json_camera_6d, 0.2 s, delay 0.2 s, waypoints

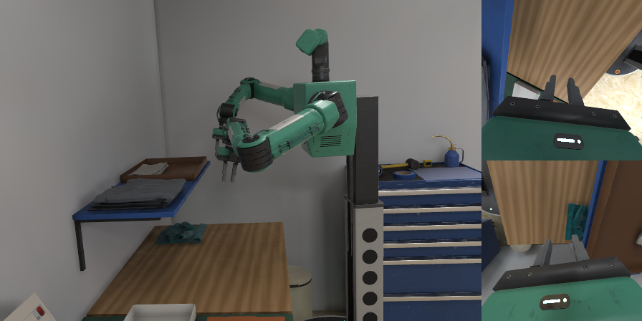R -90 -27 2088, -15 98 13, -97 -12 -22, 42. L -50 73 1755, -15 98 14, 97 12 22, 24. Base. Camera 753, -5 -98 -18
{"right": {"position": [-0.090, -0.027, 2.088], "rotation": [0.195, 0.161, -0.967, -0.970, -0.116, -0.215], "gripper": 0.042}, "left": {"position": [-0.050, 0.073, 1.755], "rotation": [-0.198, -0.170, 0.965, 0.969, 0.117, 0.219], "gripper": 0.024}, "base": [0.000, 0.000, 0.000]}

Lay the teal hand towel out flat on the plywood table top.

{"right": {"position": [-0.089, -0.028, 2.087], "rotation": [0.192, 0.163, -0.968, -0.970, -0.118, -0.212], "gripper": 0.042}, "left": {"position": [-0.049, 0.073, 1.754], "rotation": [-0.198, -0.170, 0.965, 0.969, 0.117, 0.219], "gripper": 0.024}, "base": [-0.018, -0.025, -0.196]}
